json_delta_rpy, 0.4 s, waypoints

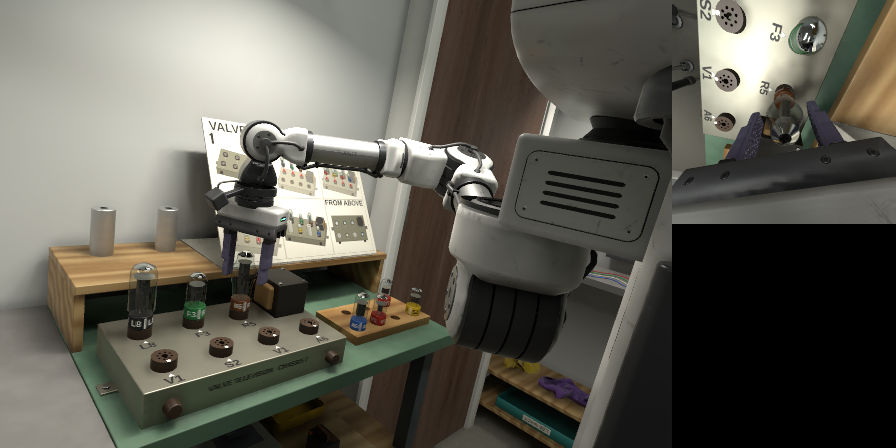R 656 -17 131, 0 0 -100, 95 31 0, 57. Base. Camera 142 474 385, 56 -80 -20, -79 -59 16

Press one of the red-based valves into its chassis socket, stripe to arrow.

{"arm": {"position": {"x": -6.6, "y": -30.8, "z": 61.7}, "rotation": {"roll": 0.0, "pitch": -0.1, "yaw": -0.5}, "grip": 0.37}}
